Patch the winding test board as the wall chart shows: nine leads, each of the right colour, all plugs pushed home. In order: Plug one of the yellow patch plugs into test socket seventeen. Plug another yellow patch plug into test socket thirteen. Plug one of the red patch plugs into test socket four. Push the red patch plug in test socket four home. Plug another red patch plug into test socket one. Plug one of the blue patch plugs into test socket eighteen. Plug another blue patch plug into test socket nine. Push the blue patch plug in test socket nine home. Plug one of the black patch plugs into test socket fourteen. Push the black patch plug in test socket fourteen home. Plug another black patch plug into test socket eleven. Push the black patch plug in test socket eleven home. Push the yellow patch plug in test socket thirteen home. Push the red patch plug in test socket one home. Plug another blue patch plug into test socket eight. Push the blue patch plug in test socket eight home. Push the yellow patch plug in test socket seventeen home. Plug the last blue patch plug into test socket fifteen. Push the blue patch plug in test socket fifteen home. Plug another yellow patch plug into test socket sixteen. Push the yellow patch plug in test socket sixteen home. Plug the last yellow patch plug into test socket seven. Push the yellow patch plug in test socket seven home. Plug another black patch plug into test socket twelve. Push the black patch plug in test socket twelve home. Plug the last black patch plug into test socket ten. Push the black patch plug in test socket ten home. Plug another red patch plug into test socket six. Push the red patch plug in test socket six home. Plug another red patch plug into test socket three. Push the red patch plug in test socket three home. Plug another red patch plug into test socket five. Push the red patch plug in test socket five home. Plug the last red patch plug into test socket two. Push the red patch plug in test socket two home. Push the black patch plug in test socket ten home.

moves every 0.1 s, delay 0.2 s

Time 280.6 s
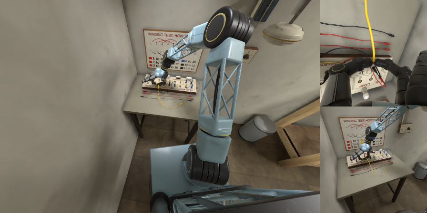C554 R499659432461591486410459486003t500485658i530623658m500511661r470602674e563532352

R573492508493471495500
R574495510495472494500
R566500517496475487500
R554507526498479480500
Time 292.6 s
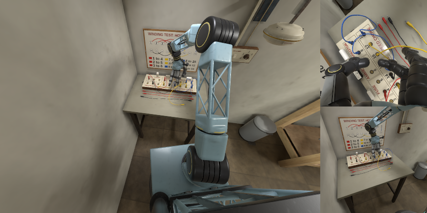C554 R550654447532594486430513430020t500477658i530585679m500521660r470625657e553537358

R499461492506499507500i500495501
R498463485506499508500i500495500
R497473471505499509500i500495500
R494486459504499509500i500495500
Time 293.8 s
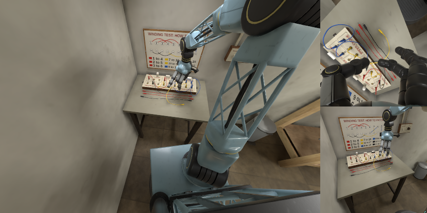C554 R544637409502600501429502430020t500478658i530566679m500521660r470625657e561505313

Ri500496499
hold
Rt500497503i500516500m500499500
R501502499500504500500t500489509i500561482m500492497r500498502
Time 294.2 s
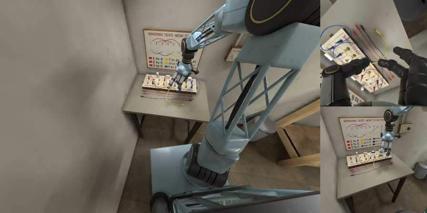C554 R544637408501600500429500430020t500478658i530561678m500521660r470625657e561505312

R502505497500510501500t500480508i500560478m500499500r500499500
R502509495500519501500t500487500m500502501
R503512494500527501500t500496493r500501499
R504516493500534501500t500503493
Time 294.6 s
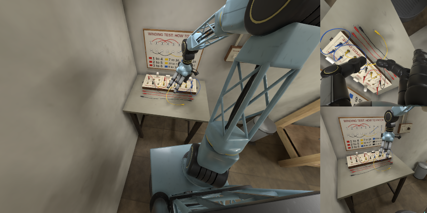C554 R545640407500600500415500447031t500465663i530619662m500519660r470620661e561505312

R504518492499539501500t500506498
R505519491500542502500t500508500r500504496
R505519491501544502500t500507500r500503497
R506519489501544502500t500507500
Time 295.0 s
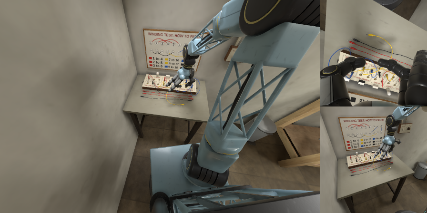C554 R546647404498600500400498496028t500470658i530619662m500521660r470622660e558505313

R506520490501544502500
R506520490501544502500t500504498i500504497m500492496r500502498
R506520490501543501500t500499500i500506495m500500499r500504497
R506520490501543501500t500501500i500505496m500501500r500505496
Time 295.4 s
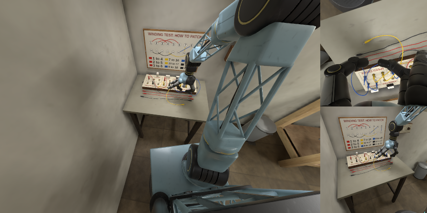C554 R549656399496600503420495559020t500476658i530620662m500519660r470621661e555505314

R505521490502542501500i500503497r500504496
R505524491502537501500i500501499
R504528493501531500500r500501499
R503528496501520500500r500504496
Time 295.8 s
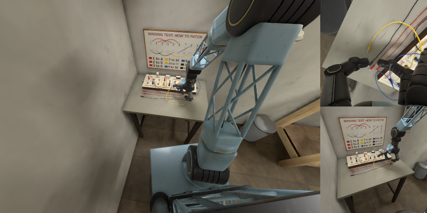C554 R552667395498600507475493597020t500477658i530625657m500520660r470622660e551507317

R501524497501509500500
R501513499r500504496
R501505500500500500500
R500500500
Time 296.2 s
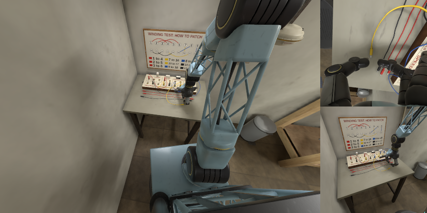C554 R552676394499600508489492599020t500477658i530625657m500520660r470622659e549510324

hold
R500500500t500501500m500500501r500502498
R500508500m500499500
R499519499500501500500t500503499i500497503m500495498r500501499
R498529499t500502500i500499500m500498500r500503497
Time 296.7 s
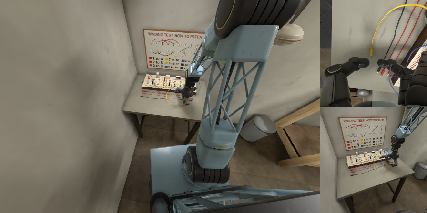C554 R552676394499600508488492599020t500477658i530625657m500520660r470622660e549511325

R499533499500501500500t500502499i500499501m500497499r500503497
R499530499500501500500t500500501i500502498m500501501r500505496
R500524499r500503497
R500513499r500504496
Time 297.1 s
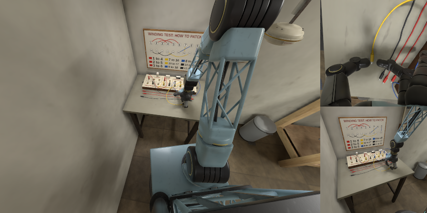C554 R552688394500600507490493599015t500479657i530624658m500517659r470621661e549517336

R500507501i500502498
Rr500501499
Rt500497504m500501501
Ri500502498m500500501
